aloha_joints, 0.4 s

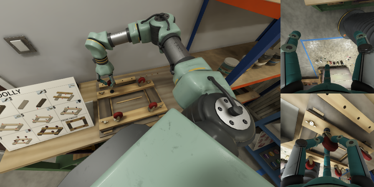R joints 99 37 -107 93 -111 93 -38, 533 -208 146, 0 0 -100, -42 -91 0, 25, tips 0 -20 145, 18 10 146, -19 10 146. L joints -10 121 11 122 -90 88 -81, 347 396 282, 0 0 -100, 0 -100 0, 142, tips 0 82 147, 71 -41 147, -71 -41 147. Torso joints 436. Base. Head -42 52. Camera 81 -50 604, 45 -42 -79, -68 -74 0
[-0.183, 2.108, 0.200, 2.137, -1.567, 1.530, -1.413, 1.00, 0.000, 0.082, 0.147, 0.071, -0.041, 0.147, -0.071, -0.041, 0.147, 1.726, 0.648, -1.872, 1.630, -1.938, 1.618, -0.669, 0.18, 0.000, -0.020, 0.145, 0.018, 0.010, 0.146, -0.019, 0.010, 0.146, 0.436, 0.000, 0.000, 0.000, -0.741, 0.908]

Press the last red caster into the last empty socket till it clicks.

[-0.182, 2.108, 0.200, 2.137, -1.567, 1.530, -1.413, 1.00, 0.000, 0.082, 0.147, 0.071, -0.041, 0.147, -0.071, -0.041, 0.147, 1.694, 0.645, -1.878, 1.629, -1.954, 1.588, -0.670, 0.07, 0.000, -0.011, 0.141, 0.001, 0.004, 0.138, 0.000, 0.004, 0.136, 0.436, 0.000, 0.000, 0.000, -0.741, 0.908]
